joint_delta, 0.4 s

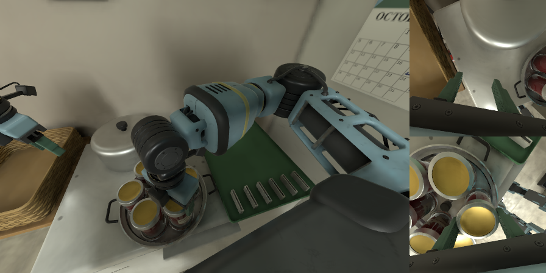R joints 121 21 -92 122 96 -86 157, 345 -32 133, 0 1 -100, -82 -57 0, 70. L joints 139 38 -115 80 -69 75 -6, 606 255 202, 13 -11 -99, -67 -74 -1, 58. Torso joints 433. Base. Camera 176 -34 499, 67 -30 -68, -41 -91 0

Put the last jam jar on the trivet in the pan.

R490499475501476520501491 L501500501499500501500500 B500500500
